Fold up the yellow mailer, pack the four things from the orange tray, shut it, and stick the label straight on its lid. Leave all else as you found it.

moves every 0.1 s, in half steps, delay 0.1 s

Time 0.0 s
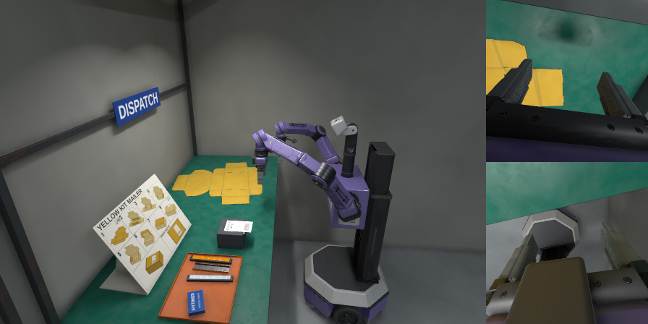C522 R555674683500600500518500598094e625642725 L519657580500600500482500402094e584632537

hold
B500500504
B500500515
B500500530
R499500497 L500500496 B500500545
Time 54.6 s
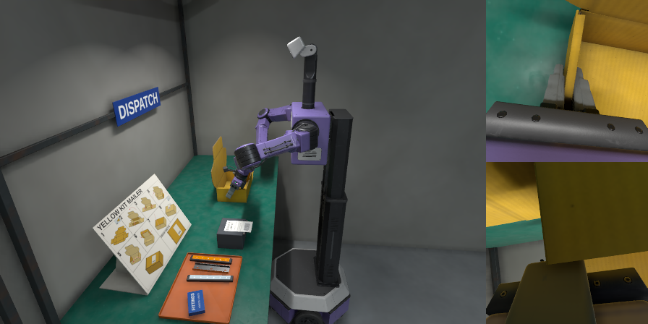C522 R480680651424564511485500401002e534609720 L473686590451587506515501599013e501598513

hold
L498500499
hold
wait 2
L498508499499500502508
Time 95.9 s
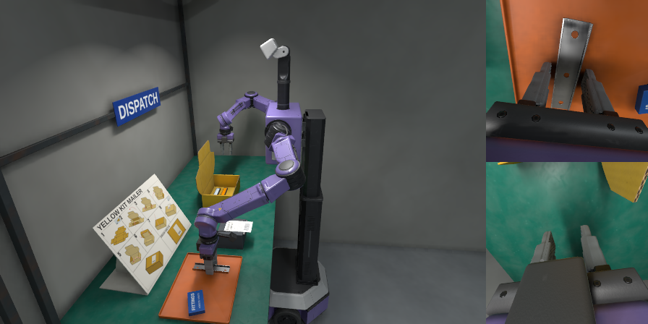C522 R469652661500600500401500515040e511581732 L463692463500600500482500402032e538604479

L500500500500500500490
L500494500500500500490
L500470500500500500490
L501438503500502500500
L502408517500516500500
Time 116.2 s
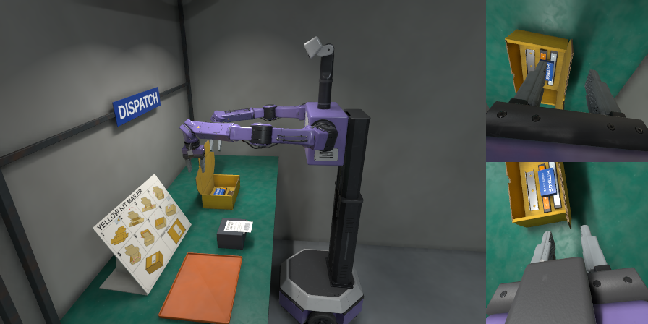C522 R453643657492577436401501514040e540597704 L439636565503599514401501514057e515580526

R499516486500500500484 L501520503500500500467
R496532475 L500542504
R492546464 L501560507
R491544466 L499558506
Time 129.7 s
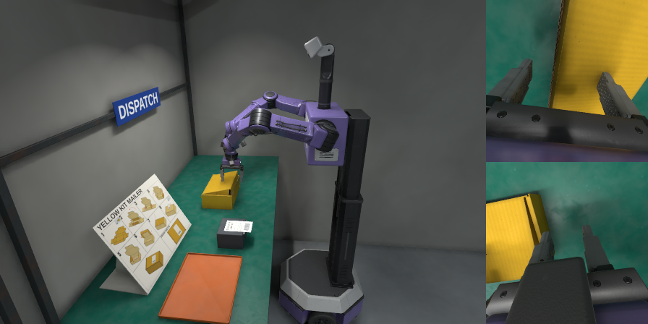C522 R467658650482598503514500599044e538579698 L479671602499600500401499514094e515572540

L503532499
hold
L503510499
L500510500
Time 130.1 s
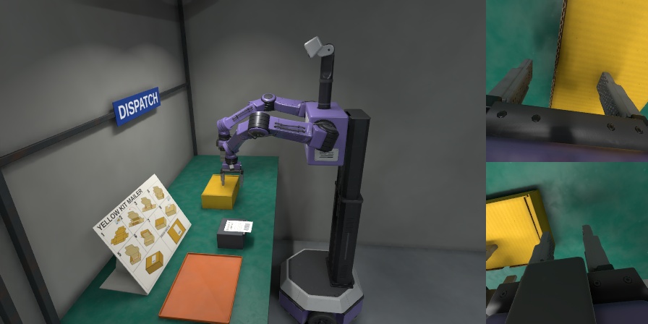C522 R465657650491600501514500599044e537580696 L479675602499600500401499514094e514573541

hold
hold
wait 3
R495502502
hold
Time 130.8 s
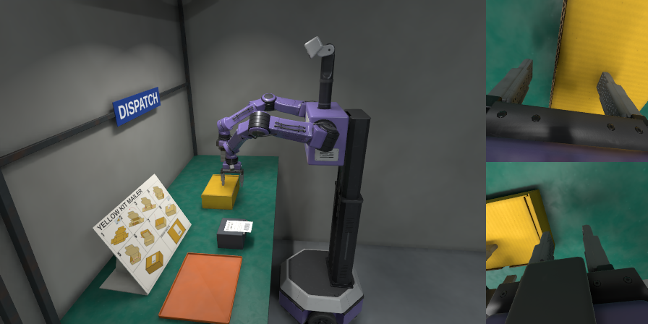C522 R465657650491600501514500599044e537580696 L479675602498600500401498514094e514573541

hold
R498502499
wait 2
L497472494
L495436484
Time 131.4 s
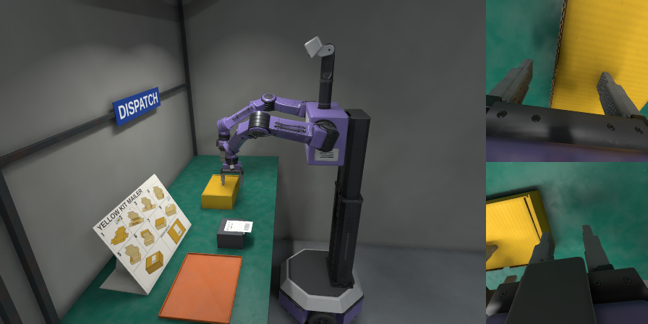C522 R465657650491600501514500599044e537580696 L479675602498600500401498514094e514573540

L499416456501500503500e524448440
L513424425501500510500e536440413
L521434402502500517500e549442394
L524438394502500517500e558446393
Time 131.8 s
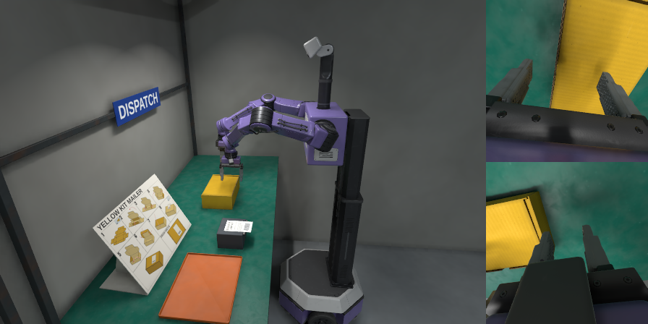C522 R465657651491600501514500599044e537580696 L480662593495600501401495514094e520563527

L523438396502500517500e567456391
L522442405500500516500e570468397
L517460436500500512500e552482430
hold
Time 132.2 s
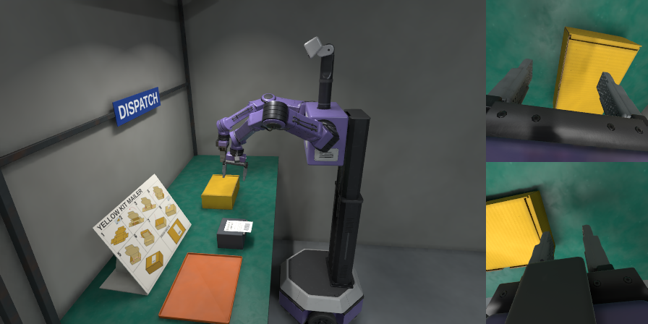C522 R465657650491600501514500599044e537580696 L484651575484599503402484514094e532556508

hold
hold
hold
hold
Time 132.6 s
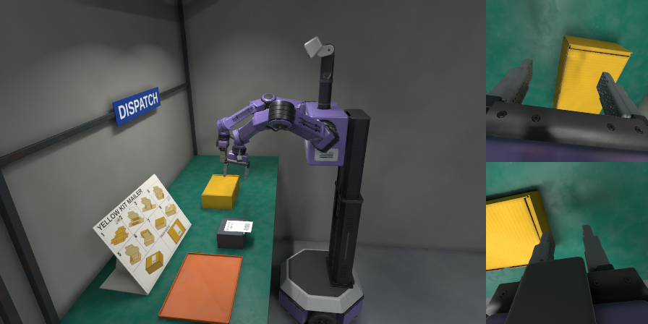C522 R465657651491600501514500599044e537580696 L484650573483598503403483514094e532556508

L505502498501498498500
L513508500504492493500
L527516505508482486500e494518490
L542526511512470477500e493530485
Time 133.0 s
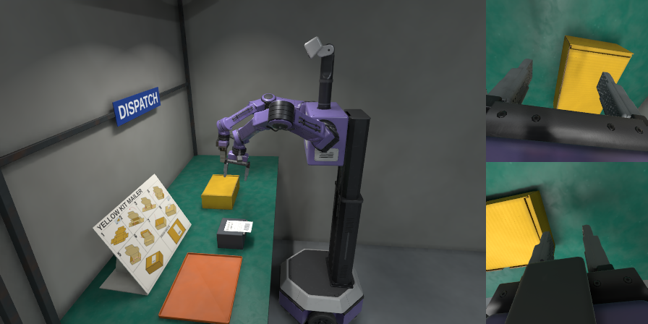C522 R465657650491600501514500599044e537580696 L486650573485599503402485511094e532557507

L559532514515458467500e491540479
L575538516516448459500e491548475
L590536519517438448500e494556469
L603534524516428438500e497568464
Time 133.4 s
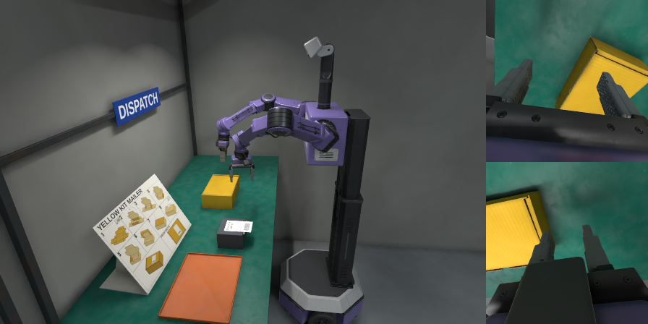C522 R465657650491600501514500599044e537580696 L497656575504599511402506483094e531565503

L614526526512420429500e501578460
L620514527507414417500e509584455
L621500525501410407500e520582451
L620484522497406393500e532584449
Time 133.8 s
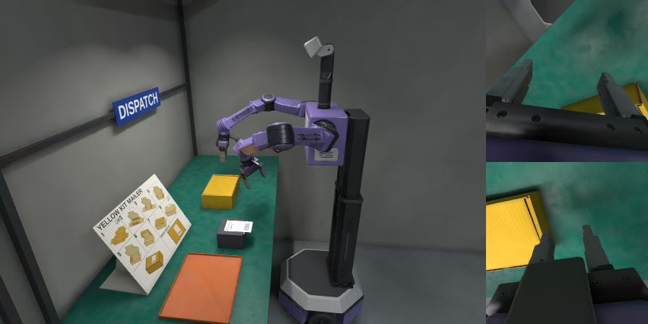C522 R465657650491600501514500599044e537580696 L517661580538588528434547441094e532579495

L617464520490406381500e542582448
L606444519486410367500e557582445
L586426513486416358500e567576448
L561416506494424353500e579564447
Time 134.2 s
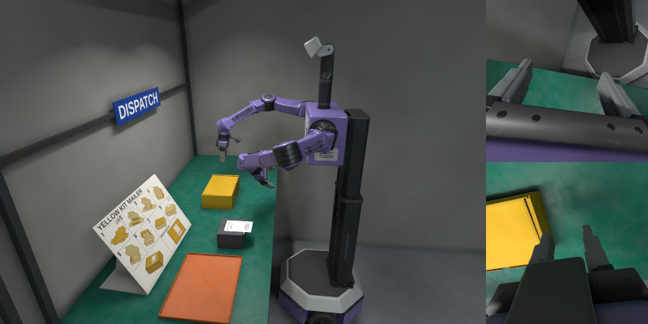C522 R465657650491600501514500599044e537580696 L538654584567549555521559422094e541594486

L528408495503430353500e586546451
L495412484513434359500e589536458
L462422470520436367500e586518463
L436440451523436374500e585504469
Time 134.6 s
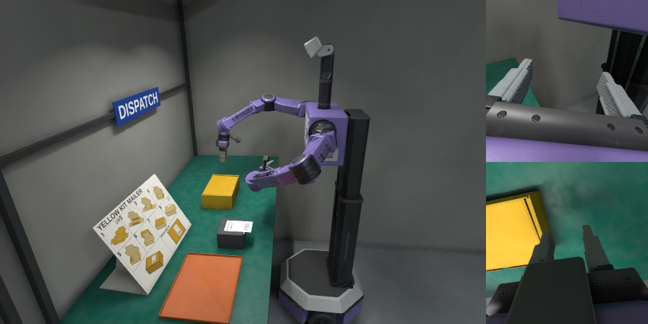C522 R465657650491600501514500599044e537580696 L543640583558497581581515443094e553600479

L415462431524434381500
L405488412526432386500
L404510393525432395500
Re501500498 L411530376524432402500e561456488
